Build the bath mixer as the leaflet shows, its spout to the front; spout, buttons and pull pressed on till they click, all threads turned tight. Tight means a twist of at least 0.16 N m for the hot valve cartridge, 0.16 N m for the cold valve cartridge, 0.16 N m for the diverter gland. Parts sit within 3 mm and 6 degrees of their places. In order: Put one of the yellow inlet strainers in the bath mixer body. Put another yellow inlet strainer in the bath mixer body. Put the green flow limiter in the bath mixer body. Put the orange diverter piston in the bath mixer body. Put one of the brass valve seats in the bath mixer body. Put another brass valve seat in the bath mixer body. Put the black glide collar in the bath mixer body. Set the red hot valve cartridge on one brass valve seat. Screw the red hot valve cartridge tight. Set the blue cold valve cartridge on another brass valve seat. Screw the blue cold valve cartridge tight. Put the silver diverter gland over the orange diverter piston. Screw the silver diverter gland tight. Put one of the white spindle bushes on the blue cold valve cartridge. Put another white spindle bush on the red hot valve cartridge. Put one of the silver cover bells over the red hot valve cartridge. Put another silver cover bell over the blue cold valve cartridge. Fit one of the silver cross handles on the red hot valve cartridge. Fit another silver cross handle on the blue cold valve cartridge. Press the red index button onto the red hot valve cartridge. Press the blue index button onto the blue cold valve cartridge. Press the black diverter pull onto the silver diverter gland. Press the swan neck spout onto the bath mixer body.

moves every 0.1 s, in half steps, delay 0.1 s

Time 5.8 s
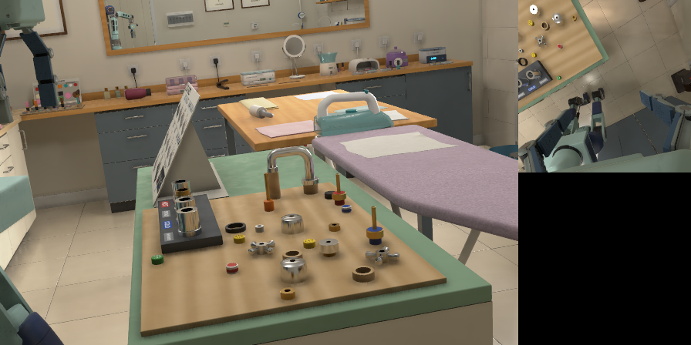C514 R416526465500600501492501400138e354446525

hold
B502497505
B508491519
B516483537
B523477552
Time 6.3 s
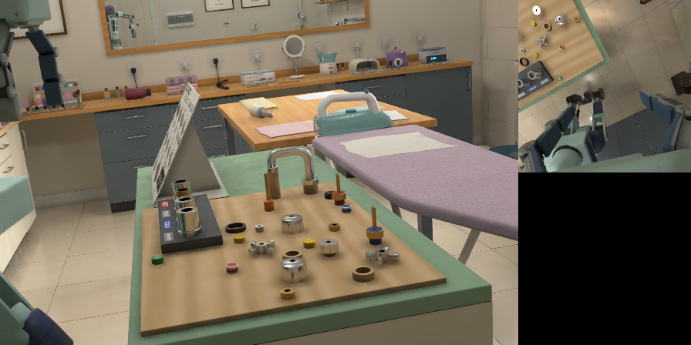C514 R423526465500600500497500400138e357446522

B526473559
B526473559
B523475554
B517482541
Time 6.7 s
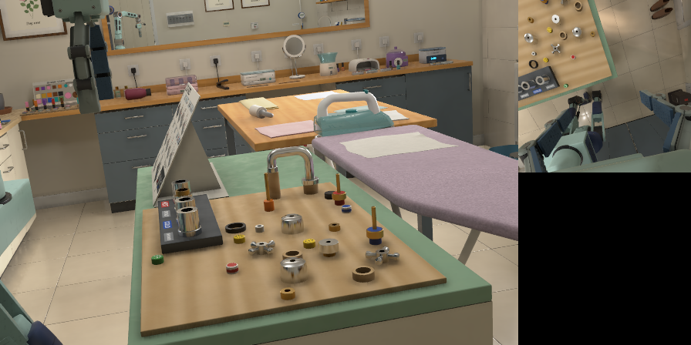C514 R445526469499600500515501401138e370446514

B510489524
hold
hold
hold
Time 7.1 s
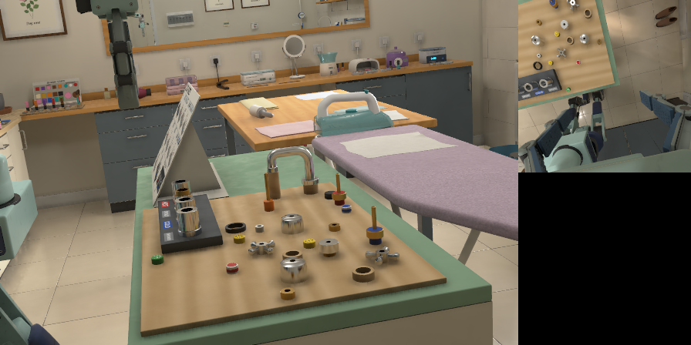C514 R450526471499600500519501402138e374446512

hold
hold
hold
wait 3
R509500520
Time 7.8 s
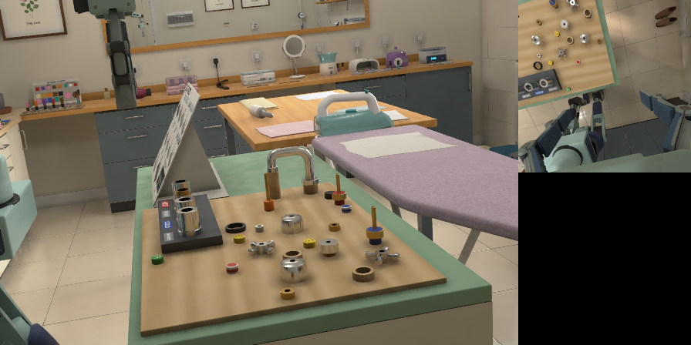C514 R450526471500600500519501402138e374446512

R522500543498498501500
R534498568498494501500
R541498585499492503500
R540498597499490503500
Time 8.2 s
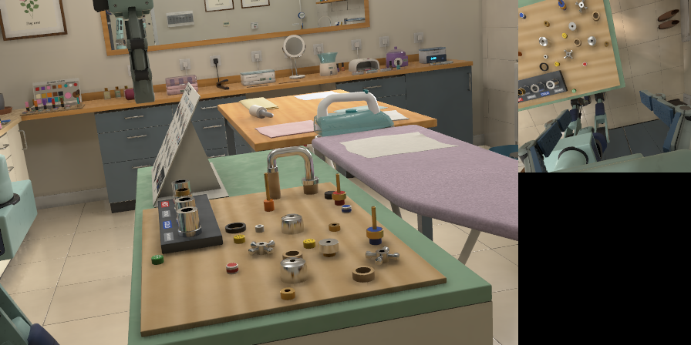C514 R456525484498600499522500403138e375446514

R537500599500490504500
R529500601500492504500
R522500600501492502500
R512500603501490502500
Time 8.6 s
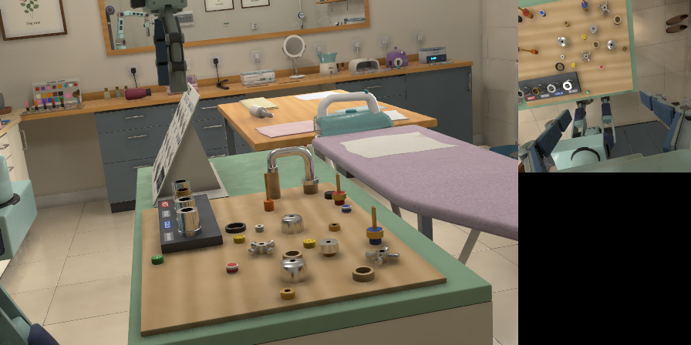C514 R463525506496600498529500404138e379446515

R504500605501490502500
R497502605501490502500
R490502604499492503500
R481502602499492503500
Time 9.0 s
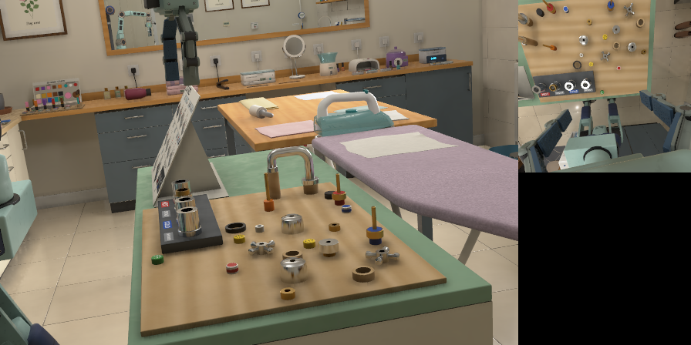C514 R462526528494600497535499406138e380446518

R479504599502490503500
R479506585502492503500
R483506564501494502500
R488508541
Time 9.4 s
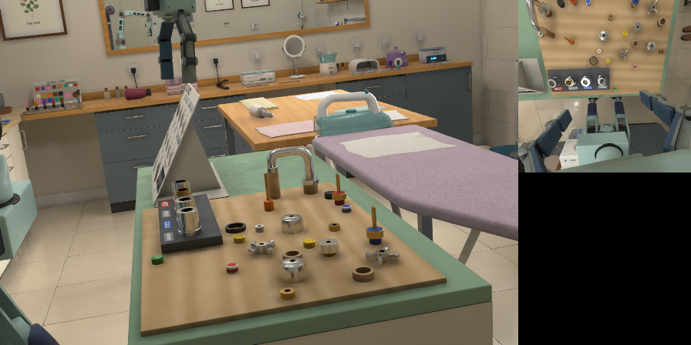C514 R458527547492600496541499409138e381446520

R493508524e506502494
R497504511
hold
R500500500
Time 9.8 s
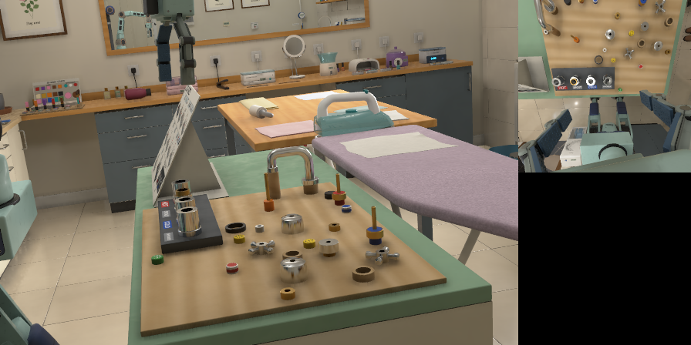C514 R457528550492600496541500409138e381446520

hold
hold
hold
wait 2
R491500521
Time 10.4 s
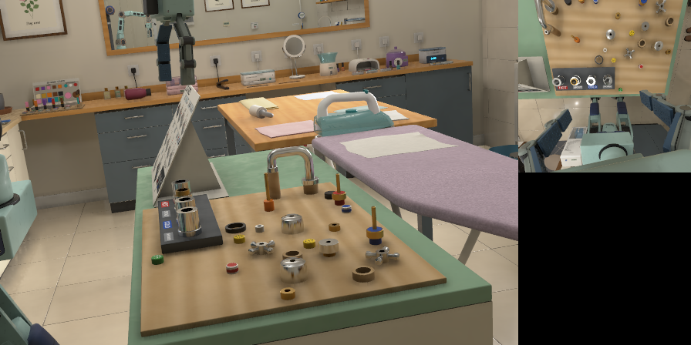C514 R457528550492600496541500409138e381446520

R482502546502500499500
R474502572502498495500
R467500589504498491500
R463500601506498490500
